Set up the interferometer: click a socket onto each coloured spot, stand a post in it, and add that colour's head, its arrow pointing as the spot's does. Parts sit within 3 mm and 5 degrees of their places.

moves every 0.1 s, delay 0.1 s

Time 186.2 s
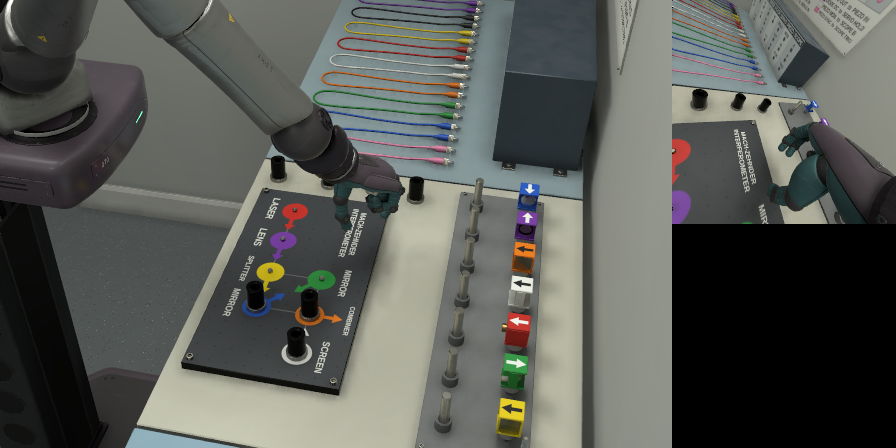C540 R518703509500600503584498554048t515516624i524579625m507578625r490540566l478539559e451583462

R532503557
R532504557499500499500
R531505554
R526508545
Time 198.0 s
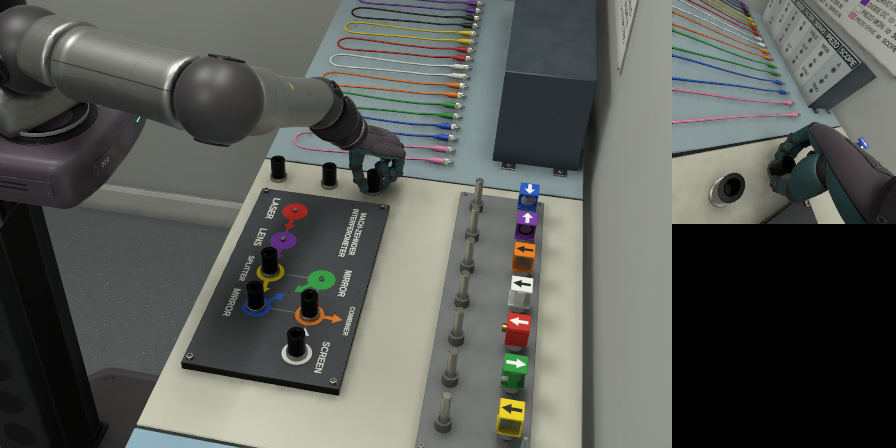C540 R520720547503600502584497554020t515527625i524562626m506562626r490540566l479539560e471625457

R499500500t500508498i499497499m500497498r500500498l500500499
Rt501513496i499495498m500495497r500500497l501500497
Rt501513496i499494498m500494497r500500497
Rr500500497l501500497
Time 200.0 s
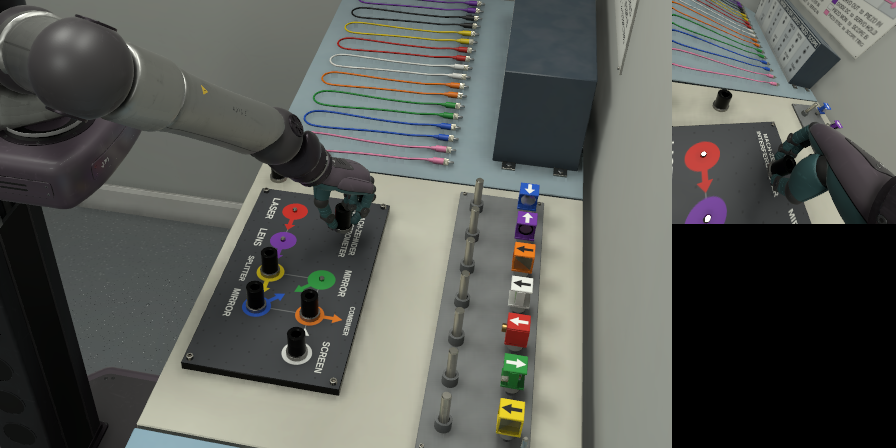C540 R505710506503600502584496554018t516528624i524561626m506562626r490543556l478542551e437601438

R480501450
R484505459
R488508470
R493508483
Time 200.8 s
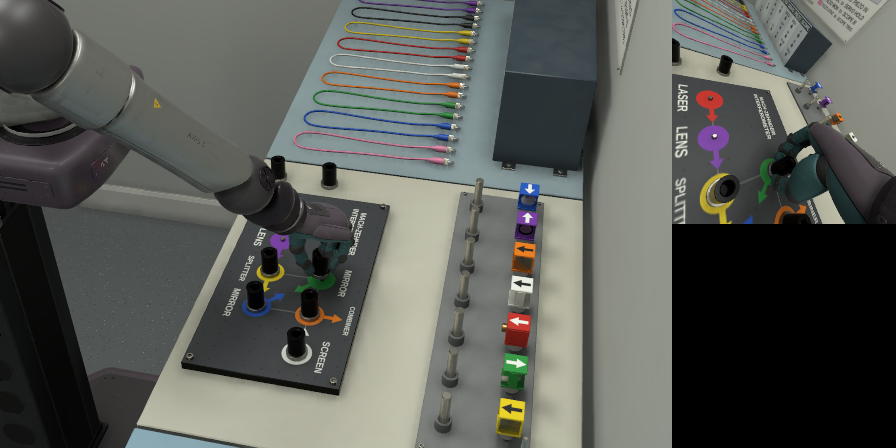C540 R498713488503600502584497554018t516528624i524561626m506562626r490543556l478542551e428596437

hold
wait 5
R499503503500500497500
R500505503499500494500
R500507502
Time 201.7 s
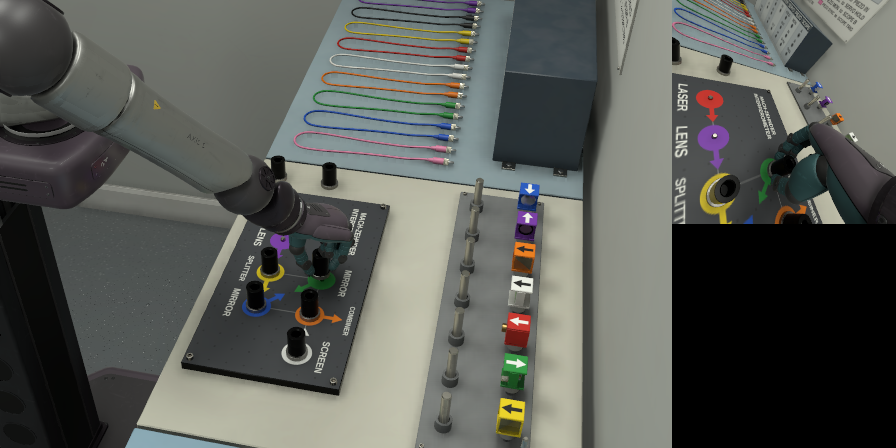C540 R498714489505600502584495554018t516528624i524561626m506562626r490543556l478542551e425602433

R500507500e491522488
R500509500500500499500e499514494
R499510501e500514495
R499512501e500516494
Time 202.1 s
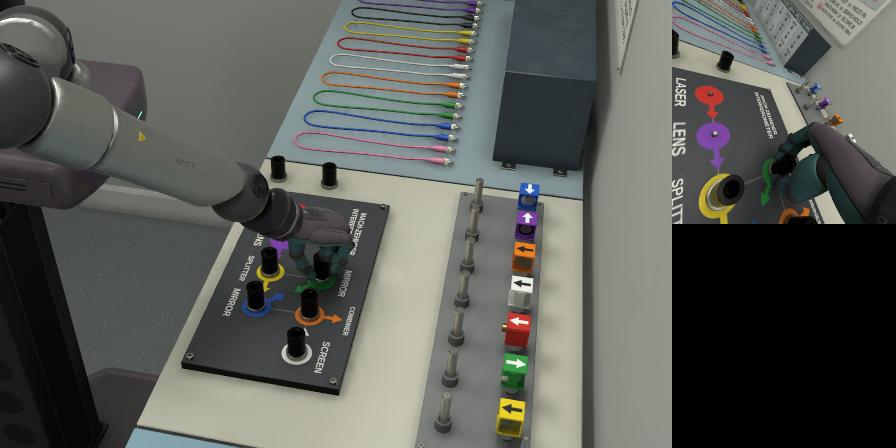C540 R499716489509600501584492554018t515528624i524561625m506562625r490543556l478542551e422608430

R499513501e500517494
R499513501e500517495
R499512500t501510498i499496499m500495498e500514496
R499508500t501508499i499497499m500496499r500500501l501499501e499509497
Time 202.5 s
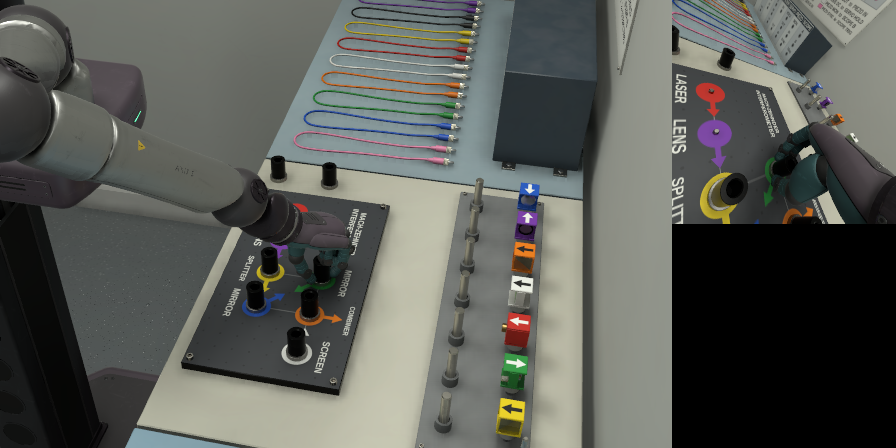C540 R499718489509600501584492554018t514528624i524560625m506562625r490543556l478542551e422610429

R499504500r500499502l501499502e501503500
R499499501e500496501
R499495501r500499502l500499502e500492503
R500495501e500493502
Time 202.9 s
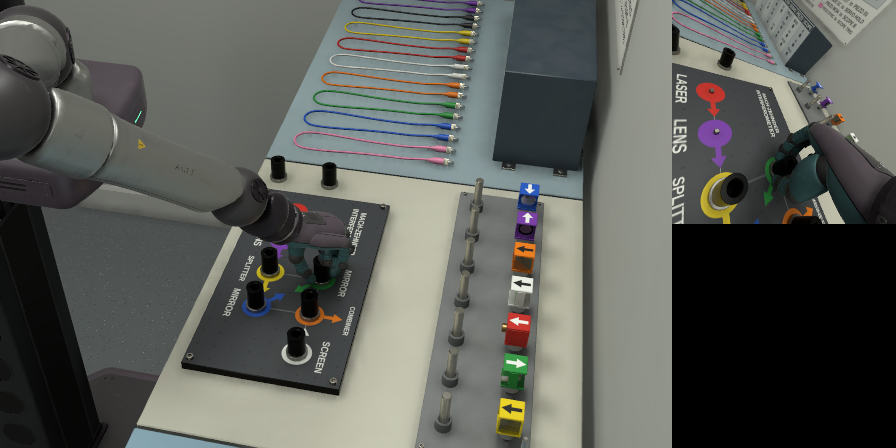C540 R499717489508600501584493554019t515528624i524561625m506562626r490542558l479541553e422609430

Re501495502
Rt501510498i499495499m500494498
R499497501t501513497r500501499l500501499
hold
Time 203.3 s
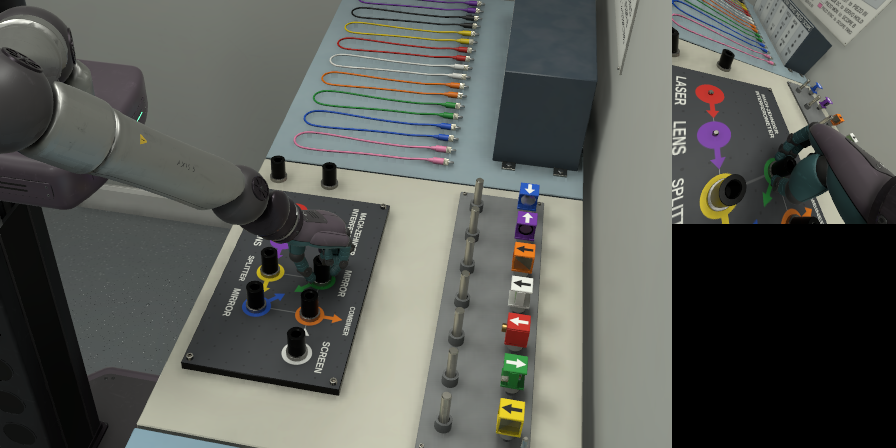C540 R499717489508600501584492554019t515527624i524560625m506561626r490542559l478541553e423608430

Rt501510498m500495498
R499499501t500503499i500498499m500498499r500499500l500499500
Rt500498500i500501500m500501500r500499501l500499501
R499500500t500497500i500503500m500503500
R499498500t500495500i500505500m500505500
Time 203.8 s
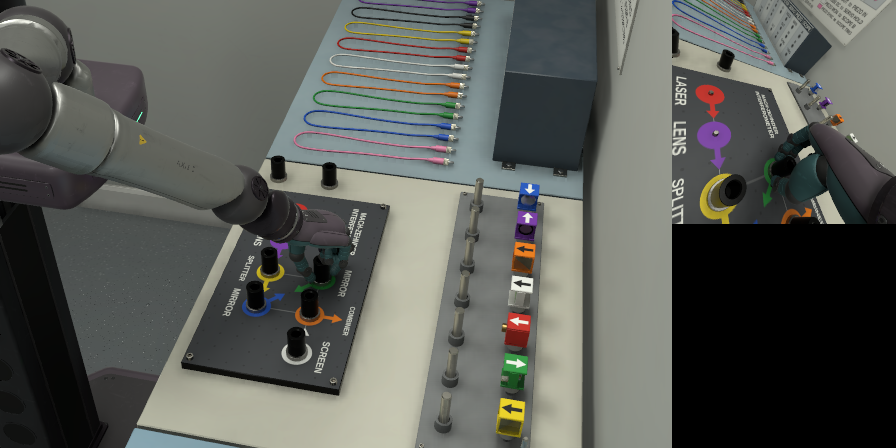C540 R499717489508600501584492554021t515526625i524561625m506562626r490541559l478540553e422608430

R499489500t500486500i500517500m500517500r500500502l501500502
R499478501t500490500m500514500r500499504l500500503
R499470501t500495500r500499504
R499468503r500499505l500500502
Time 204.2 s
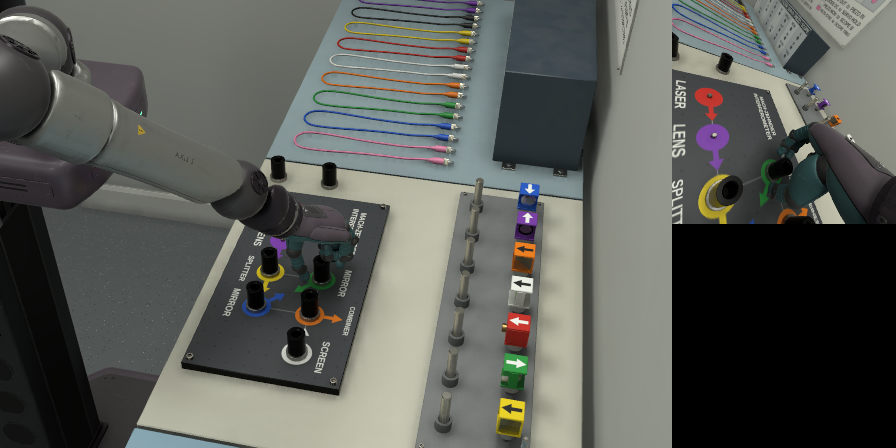C540 R499711489508600501584492554048t515515625i524578626m506578626r490540562l478540556e422600434

R500473509r500500502l501500502
R500480518r500500502l501499503
R500487530l500500501
R500492541500500501500l500499501e514510498
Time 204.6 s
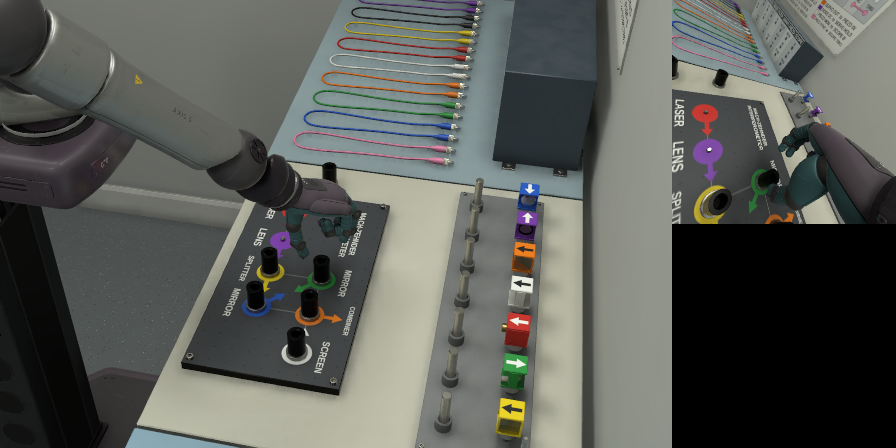C540 R499703493508600501584492554048t514515625i524578626m506578626r490540565l479540559e423592438

R501496551
R502500558500500502500
R501502561501500502500
R501503562
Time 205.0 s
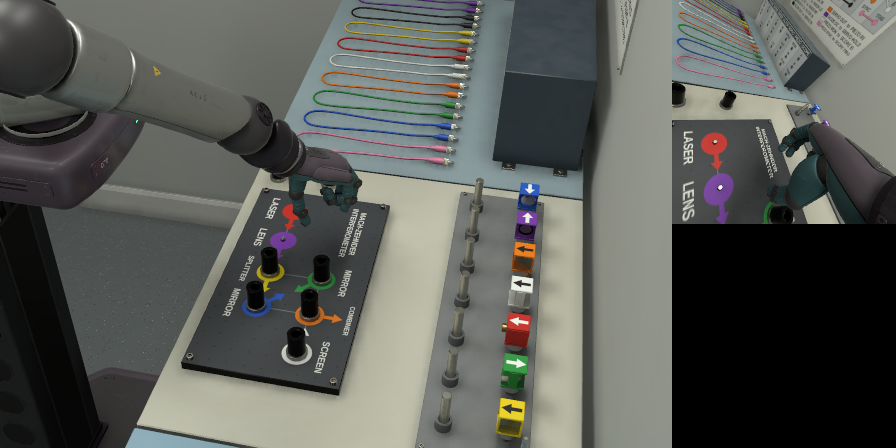C540 R500702511506600501584494554048t515515625i524578626m506578626r490540566l478539559e434601437

R501503562501499501500e552532513
R501503562
R501504561500500502500
R501506557
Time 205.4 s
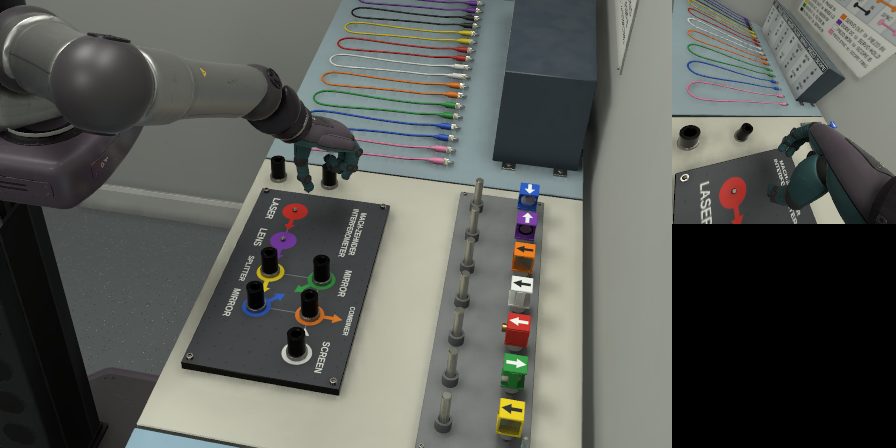C540 R500704534504600502584495554048t515515625i524578626m506578626r490540566l478539559e453612443

R500509548
R499511536
R499511521
R499508510
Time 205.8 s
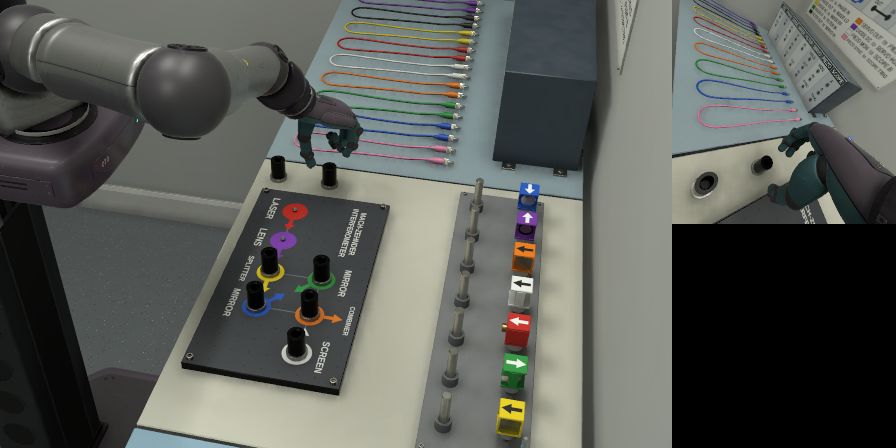C540 R501707550503600502584497554048t515515625i524578626m506578626r490540566l478539559e466620453

R499505503
hold
hold
hold
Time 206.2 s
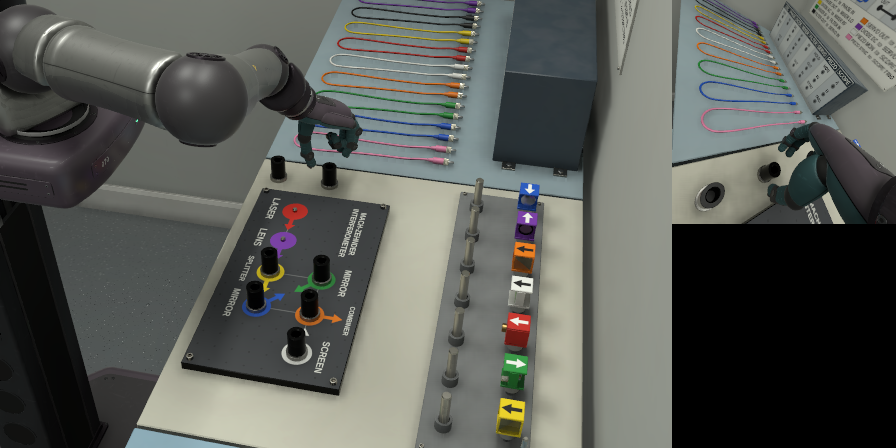C540 R500709552503600502584496554048t515515625i524578626m506578626r490540566l478539559e467622453

hold
hold
R499499499
hold
R499499499
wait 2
R500509499t500506500i500495500m500494500
R502519499
R502526500i500495500m500494500
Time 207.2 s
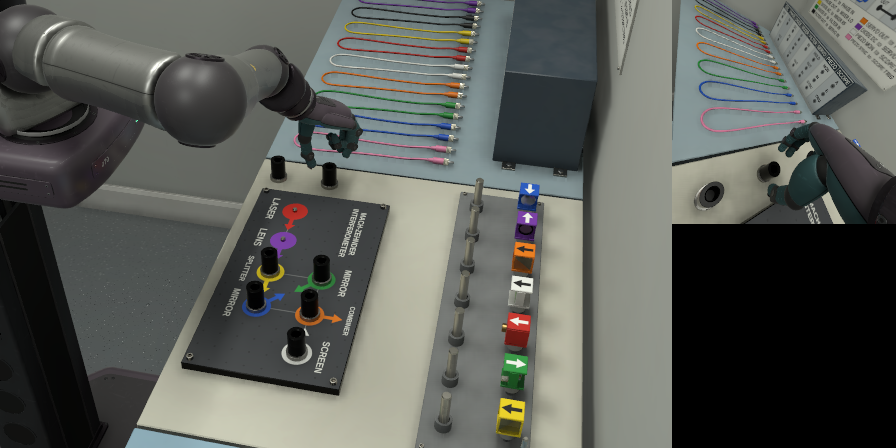C540 R501711551503600502584496554043t515518625i524576626m506575626r490540566l478539559e467624453

R500525500t500505500i500494500m500494500
R499519500t500505500i500495500m500494500
R499513499t500505500i500494500m500494500
R499507500t500506500i500494500m500494500
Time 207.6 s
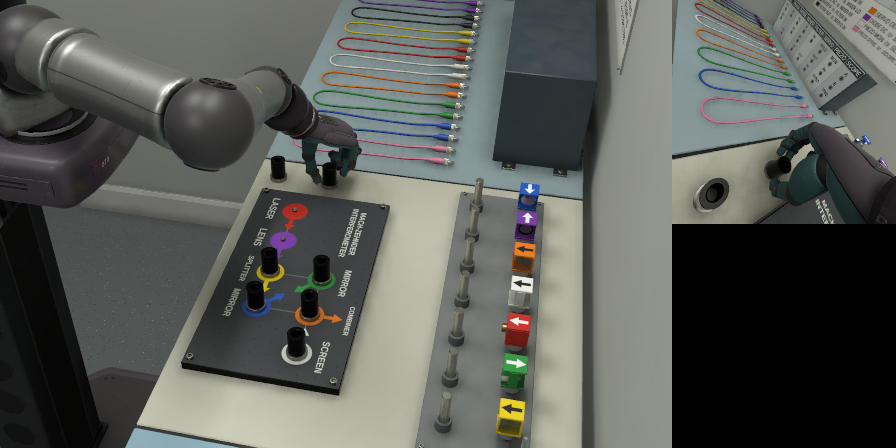C540 R501719551503600502584496554030t515524625i524569626m506568626r490540566l478539559e469631453

Rt500505500i500494500m500494500
R499500500t500506500i500494500m500494500
Rt500501499m500498499
Rt501506498i500498499m500497498
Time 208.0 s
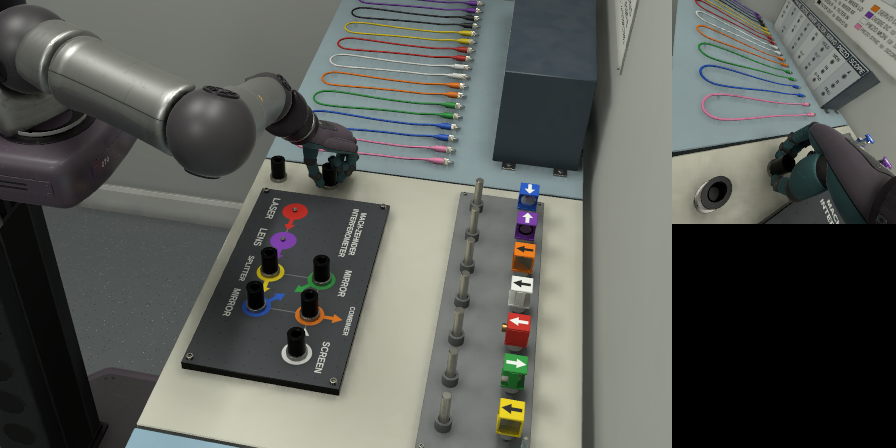C540 R501720551503600502584496554020t515528625i524563626m506562627r490540566l478539559e469632453

Rt501511497i499497498m500496497r500501498l501500498
Rt501514496i499496498m500494497r500500497
Rl501501497
Rt501512497i499495499r500500497
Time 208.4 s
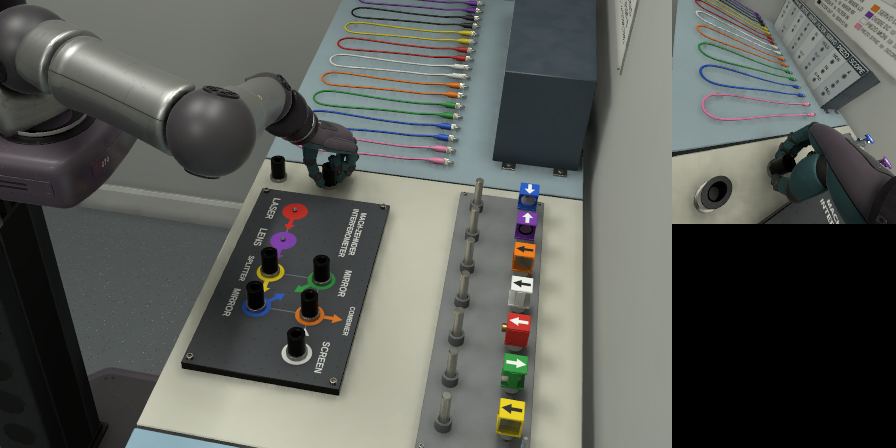C540 R501720551503600502584496554019t515529624i524563625m507563626r490540563l479539557e469632453

Rt501511497r500500497l501500498
Ri499494498l500500498
R499498499r500500497l500500498
R498492498
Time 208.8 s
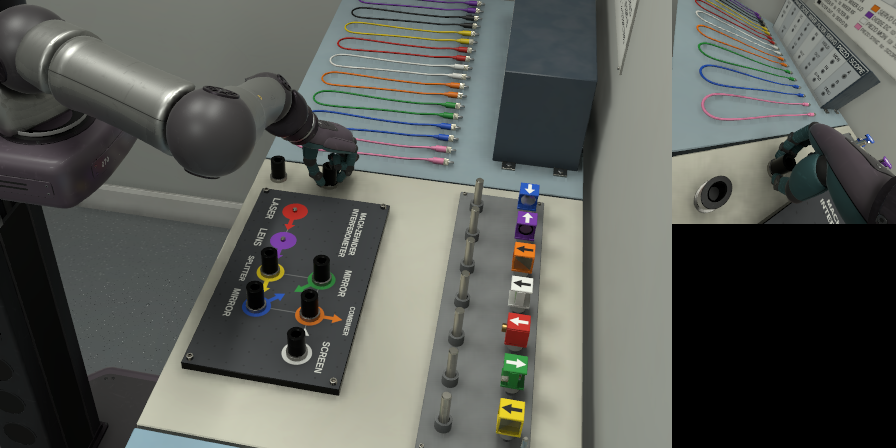C540 R501720551503600502584496554019t515530624i524563625m507563626r491540560l479540555e469632453

R497484495r499501497l500501498
R493481486
R488481476
R483484464r500501499l500501499
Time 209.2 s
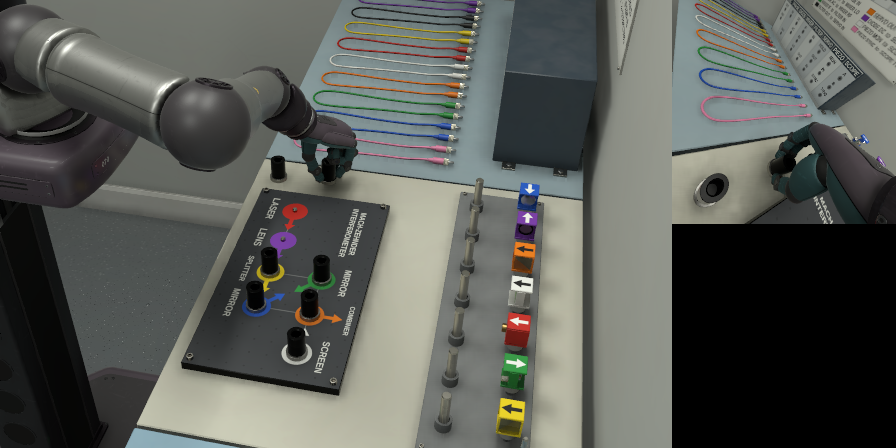C540 R500715548503600502584496554019t515530624i524563625m507563626r490541557l479541552e464626449

R479487455
R475490447500500501500
R474492444r500501499l500500499
R474495445
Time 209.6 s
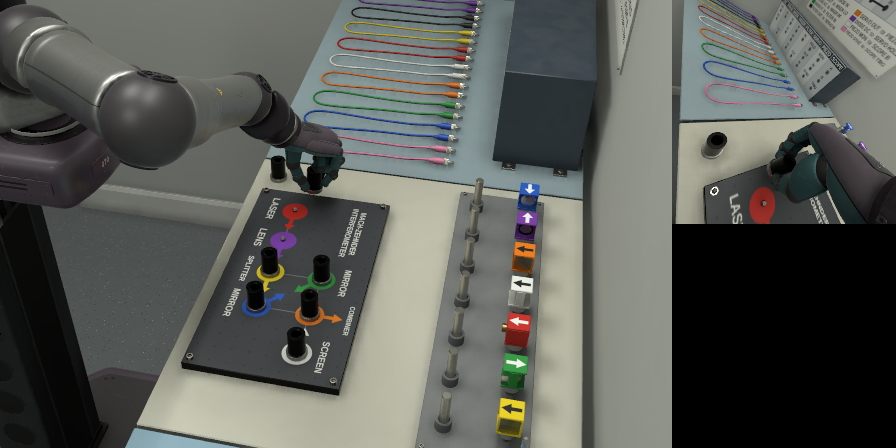C540 R493711532503600502584496554019t515530624i524563625m507563626r490542557l478542552e446617437

R475498448
R480503458e451481486
R484507468e465490491
R491508482e481498494
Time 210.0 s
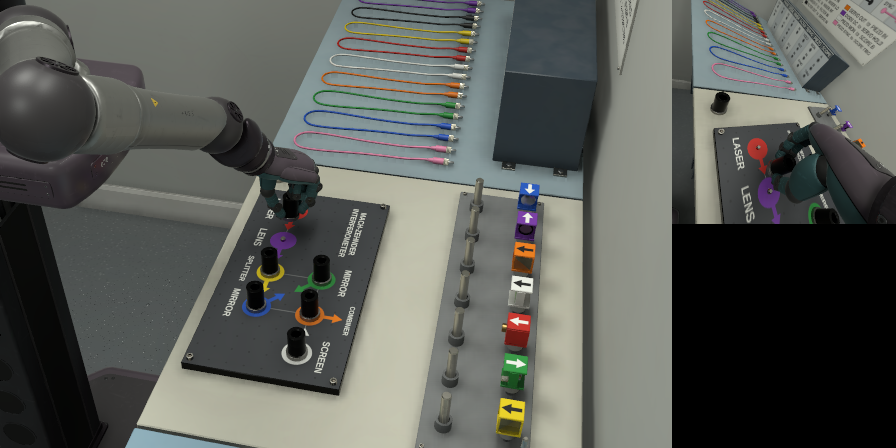C540 R484711513503600502584497554019t515530624i524563625m507563626r490542556l478541551e427610430

R496507491e492501496
hold
R499502500
hold
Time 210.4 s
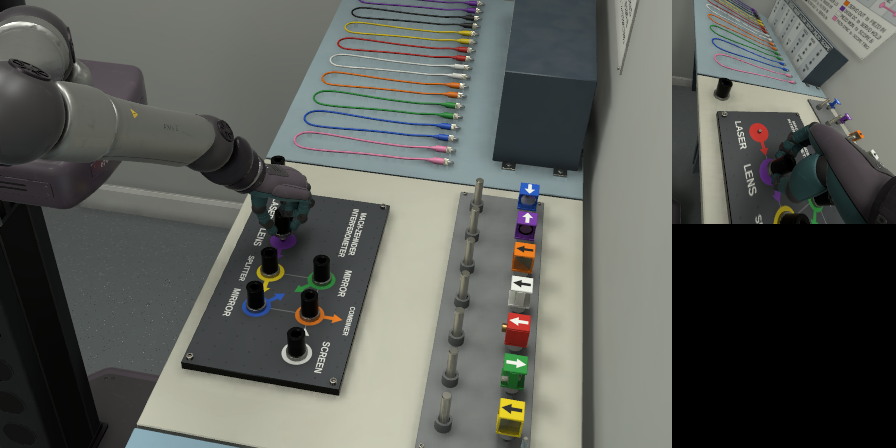C540 R483713511502600502584497554019t515530624i524563625m507563626r490542556l478541551e425611430

R499500501
hold
hold
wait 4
R498502502499499496500e489523490
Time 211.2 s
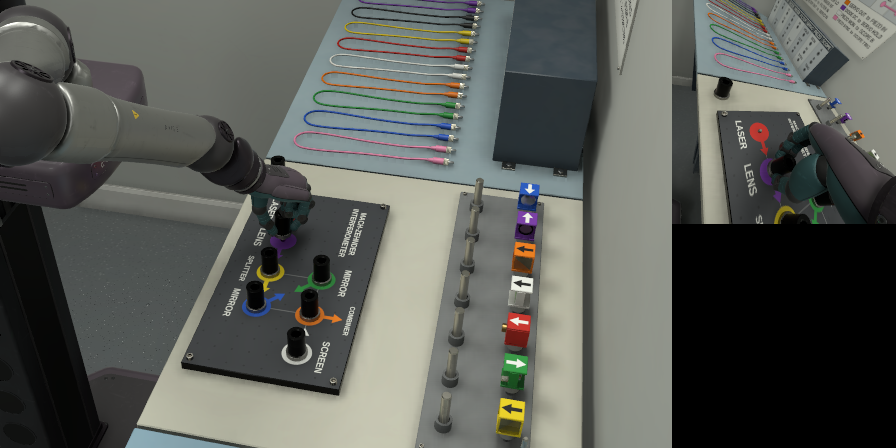C540 R483713511502600502584497554019t515530624i524563625m507563626r490542556l478541551e425611430

R498505502498500493500
R498507502499500493500e479546484
R498508501e485536490
R499510500e490527494
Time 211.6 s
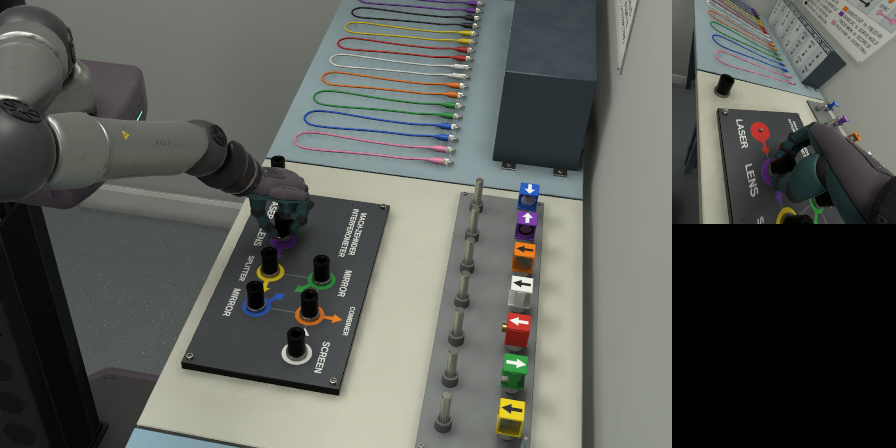C540 R483716511509600501584492554019t515529624i524563625m507563625r490542556l478541551e420625425

R499511501e494523496
R499512500e493525497
R499513501e494525497
R499514500e495524499
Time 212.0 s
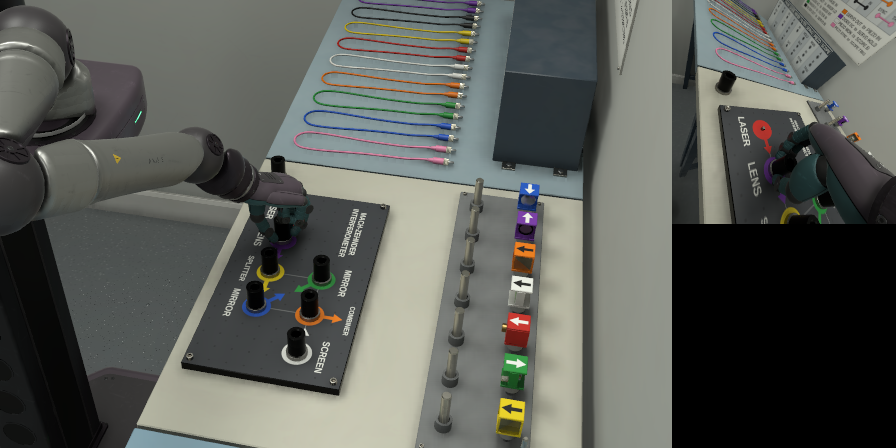C540 R483717511510599501583491554019t513529624i524562625m507563625r490542556l478541551e417632424

R500513501e495522498
R499509500t503507499i500498500m500495499
R499504500r500500502l501500502
R499499500
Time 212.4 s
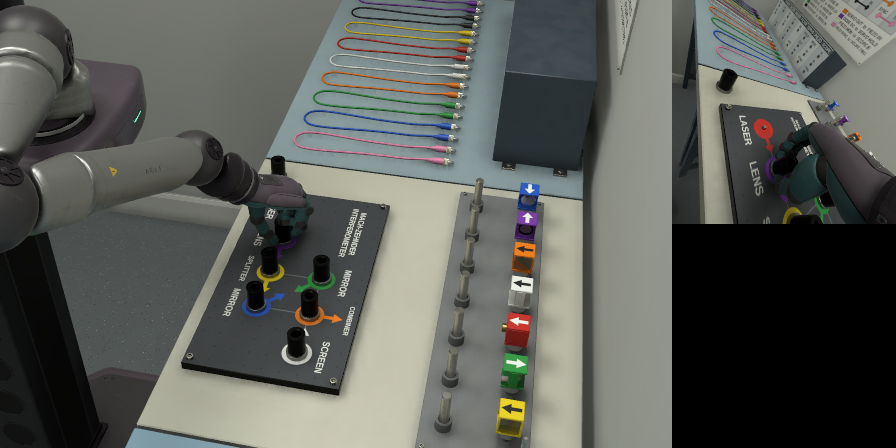C540 R483718511510599501584491554019t513529623i524563625m506563625r490542556l478541551e415634423

R500495501
R500495501i499496499r500499502l500499501
Rt502508499m499494498r500500501
Rt502511498i499496499
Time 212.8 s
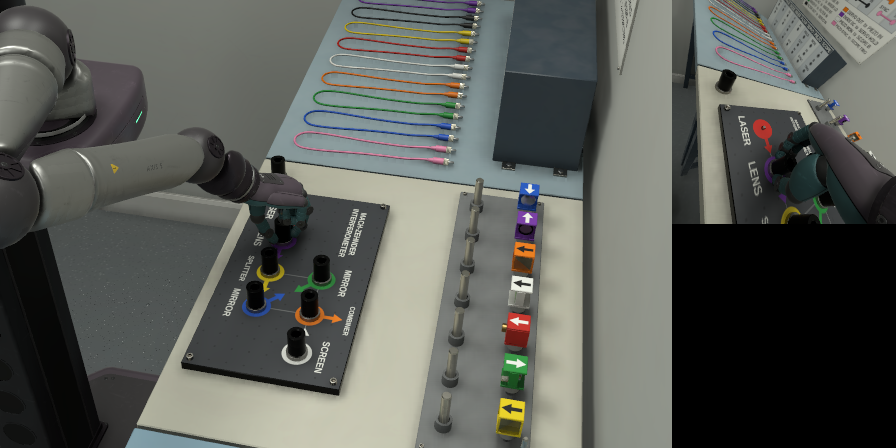C540 R483717511509600501584492554019t514529624i524563625m507563626r490542559l478541553e416633423

Rt501512497i499495499m500494498r500501498l500501499
Rt501514497i499494499m500494498
Rt501510497i499496499m500495498
R499499501t501503499i500499499m500498499r500500501l500499500
R499500501t500499500i500501500m500501500l500499501
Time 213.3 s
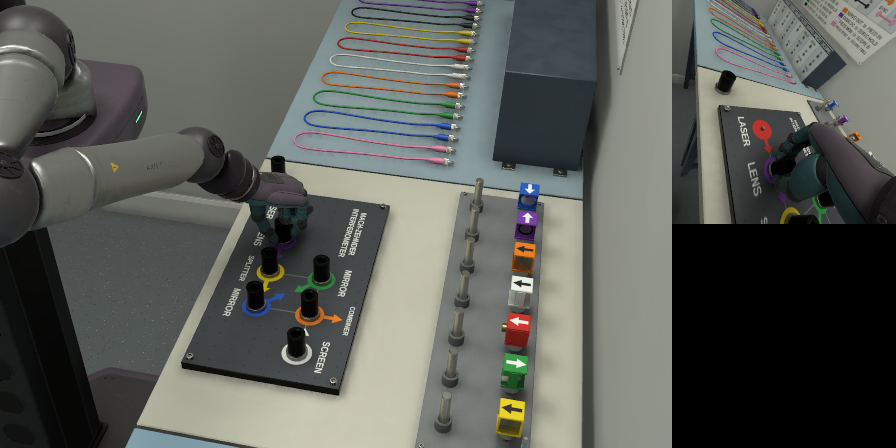C540 R483717511509600501584492554019t513529625i524562626m506562626r490543557l478541552e416633423

Rt500497500i500504500m500504500
R499498500t500495500i500506500m500505500
R499488500t501485499i500514499m500517499r500500502l501499502
R499476500t502489500i500512500m500514500r499500503l501499504
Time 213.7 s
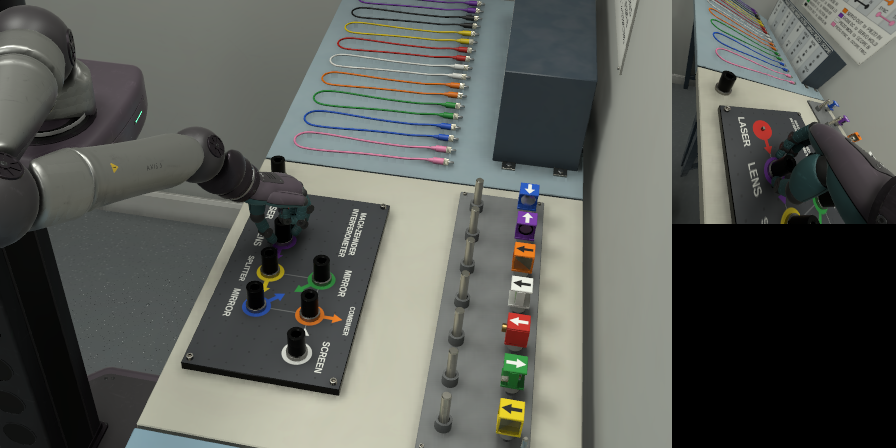C540 R483717511509600501584492554028t513524625i524567625m506567626r490543559l478540553e416631423

R499469501m500509500r500498505
R499468503t501499500l500500503
R498473512r500498503
R497480522500500501500r500500502l500500502
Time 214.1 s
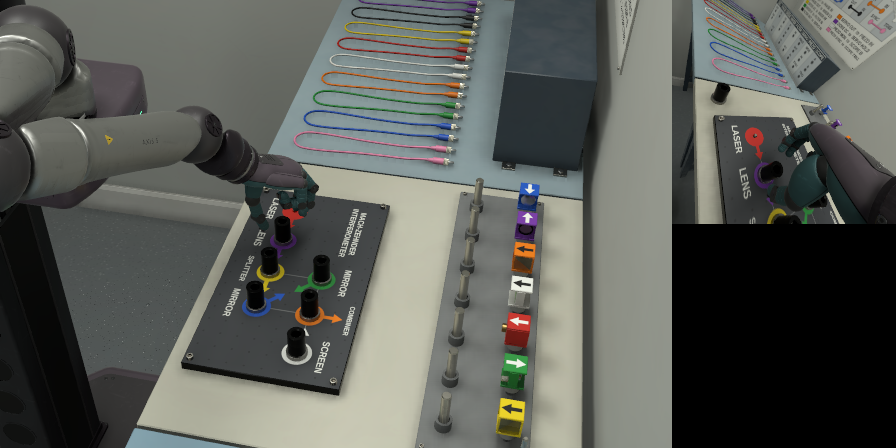C540 R483706512510600501584492554049t515515624i524578625m506579626r490541564l478539557e416619425

R496489536r500500502e538508507
R495495547500500502500
R494500557501500503500
R493503563501500503500
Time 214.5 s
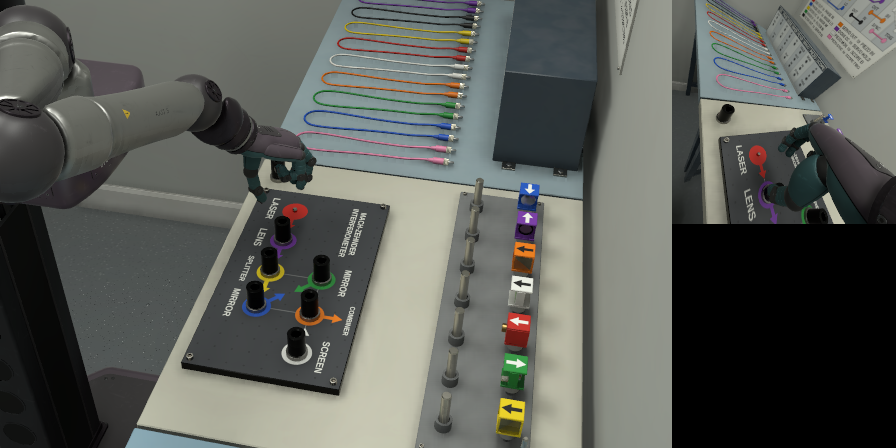C540 R481702528507600501584494554049t515515624i524578625m506579626r490540566l478539559e433625429

R492506564501500503500
R493507562
R493510553500500502500
R495512541
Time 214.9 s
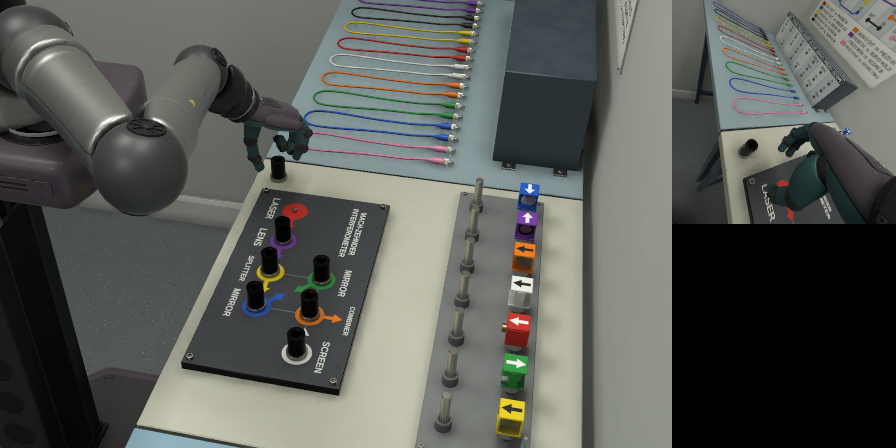C540 R479705550504600502584496554049t515515624i524578625m506579626r490540566l478539559e461637445

R496512525
R497510512
R498506504
hold
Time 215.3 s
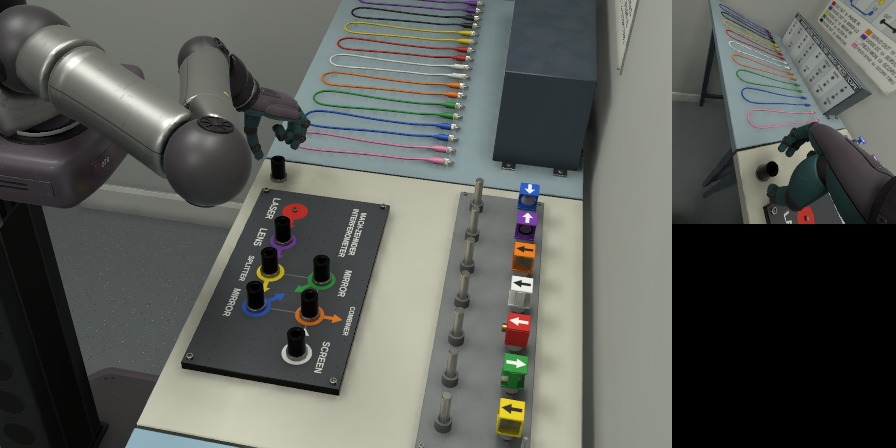C540 R478709556503600501584497554049t515515624i524578625m506579626r490540566l478539559e468642452

hold
hold
R500509500501500500500t500505500i500495500m500494500
R502519500
